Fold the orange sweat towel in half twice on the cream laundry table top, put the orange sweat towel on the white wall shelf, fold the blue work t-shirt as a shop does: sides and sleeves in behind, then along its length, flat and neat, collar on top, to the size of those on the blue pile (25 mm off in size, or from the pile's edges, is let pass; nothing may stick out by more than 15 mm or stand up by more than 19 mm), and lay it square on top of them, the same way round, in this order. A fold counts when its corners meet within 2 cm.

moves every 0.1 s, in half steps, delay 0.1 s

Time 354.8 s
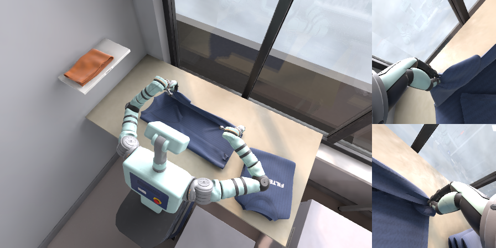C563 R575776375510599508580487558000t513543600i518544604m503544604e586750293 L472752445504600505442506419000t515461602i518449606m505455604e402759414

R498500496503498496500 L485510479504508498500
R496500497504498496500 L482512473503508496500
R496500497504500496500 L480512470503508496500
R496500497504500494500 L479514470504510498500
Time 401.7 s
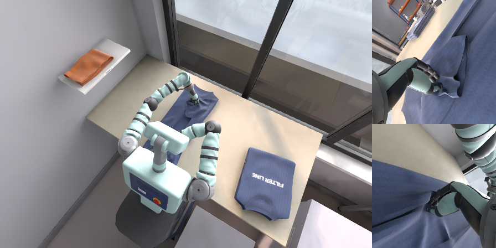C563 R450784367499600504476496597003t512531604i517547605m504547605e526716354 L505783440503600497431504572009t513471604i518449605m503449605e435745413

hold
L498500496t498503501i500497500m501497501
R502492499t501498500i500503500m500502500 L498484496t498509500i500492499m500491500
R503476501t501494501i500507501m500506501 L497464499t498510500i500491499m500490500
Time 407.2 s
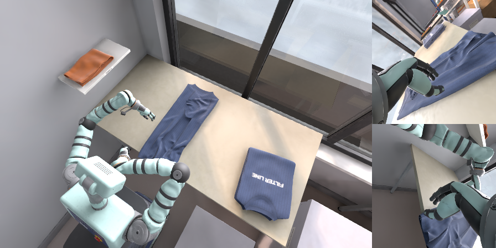C563 R406757333498600507479493598024t513521604i517557605m503557605e485704295 L434756394516599494407517532025t513479604i518442605m504442606e343741378

hold
hold
hold
hold
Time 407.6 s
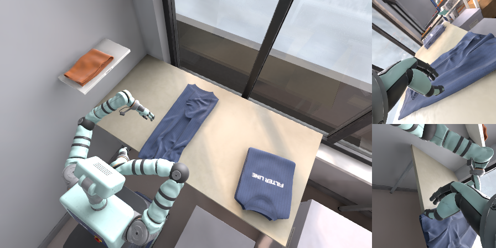C563 R406756332499600507479493598024t513521604i517557605m503557605e485704295 L433755393516599494407517532025t513479604i518442605m504442606e343741378

R500496496
R500494496 L498492496
R498484496e500484491 L499480494e509494496
R497468495502500499500e496458482 L499464494502500499500e510480488
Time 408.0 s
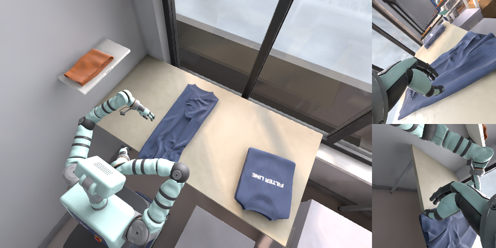C563 R406756332499600507479493598024t513521604i517557605m503557605e485703295 L433755393516599494407517532025t513479604i518442605m504442606e343741378

R498454492e495446476 L497450495e512462483
R498446492502500499500e496444473 L498442492502500499500e515456481
R500446496e496448475 L499446494e518456482
R502454499e499458480 L502456499e515458481
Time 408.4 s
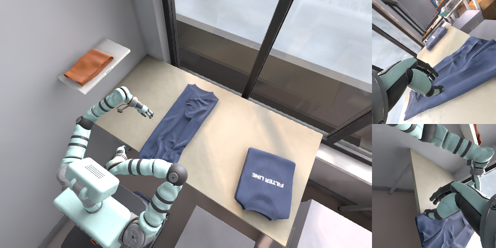C563 R405745331500600508479492597024t513521604i517557605m503557605e482687288 L433743392517598495407518533025t513479604i518442605m504442606e345731374

R503458501e498462483 L503460501e515458481
R502460499e498462483 L502462499e513458482
R501462497e497464486 L501462497e513460482
R501462497e498466487 L498462496e515462481
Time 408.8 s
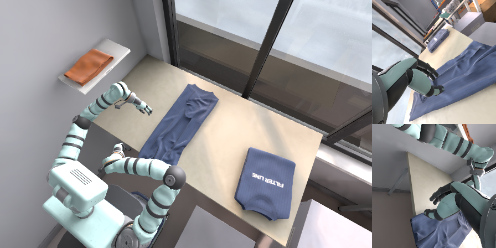C563 R405737332499600508479492597024t513521604i517557605m503557605e481680285 L433735392517598495407518532025t513479604i518442605m504442606e347723371

R501460497e497464486 L501460497e517460480
R500462500498500501500e498464487 L502462499e521460480
R503470501e497470490 L502474499498500501500e519466479
R503484501e502484495 L502488499e517480485
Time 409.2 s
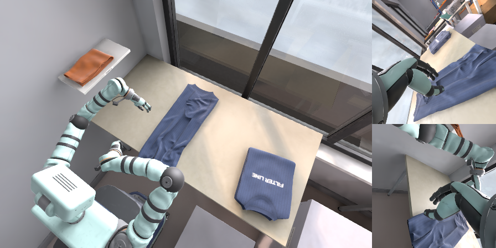C563 R405729332499600508479492598024t513521604i517557605m503557605e480671282 L433727393517598495407518532025t513479604i518442605m504442606e349714367

R502496499 L502498499e514498493
L502500499
hold
hold
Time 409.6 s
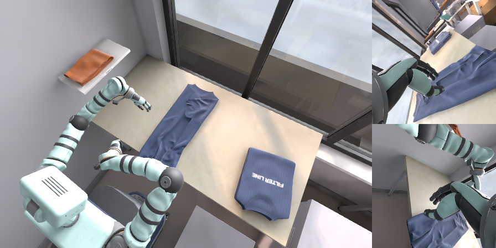C563 R406727332499600507479493598024t513521604i517557605m503557605e480669281 L433726393516598494407518532025t513479604i518442605m504442606e351712365

hold
R516500501503502501500t500495500i500505500m500505500 L495500489501496497500t500505500i500495500m500494500
R534504510505502502500t500489500i500511500m500511500 L492508484500490496500t500511500i500489500m500489500
R542506513508502503500t500484500i500515500m500515500 L491514482499488494500t500515500i500485500m500485500
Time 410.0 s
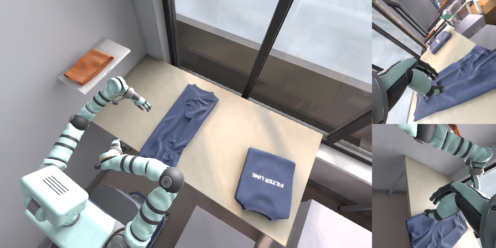C563 R407728333499600508480492598026t512520604i517559605m503559605e481669281 L433727392517598494407518531027t513480604i518441605m504441606e350713365

R544508512509504500500t500482500i500517500m500517500 L489514483500490491500t500515500i500485500m500486500
R544510512509504500500t500482500i500517500m500517500 L490514480500490491500
R541510511509504500500t500487500i500510501m500513500 L488514479498488492500
R542512508510504502500i500506500 L488516477498488492500
